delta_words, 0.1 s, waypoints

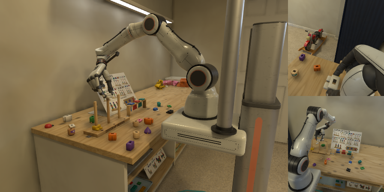R -211 217 1045, 38 90 -19, -48 2 -88, 22, tips 21 36 177, 22 96 178, 9 63 92, -14 60 82, -31 58 74. Base. Camera 415, 0 21 98, 100 0 0

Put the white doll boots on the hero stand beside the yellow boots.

R down 45 tipnear 1 ccw 1 tipright 1 close 14t500505499i501494499m500500499r500500500l500500499 B501500500
